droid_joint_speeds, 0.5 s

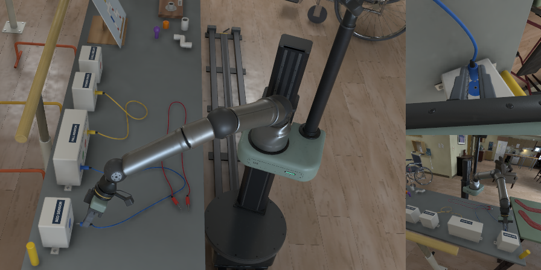R joints 23 60 -34 65 50 36 8, 645 -494 72, 42 -31 -86, 90 28 34, 13. Torso joints 500. Base. Camera 1485 14 1523, -68 -13 -72, -29 95 10

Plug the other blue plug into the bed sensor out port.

[0.11, 0.14, -0.03, -0.31, -0.04, 0.14, 0.10, 1.00, 0.000, 0.000, 0.000, 0.000]
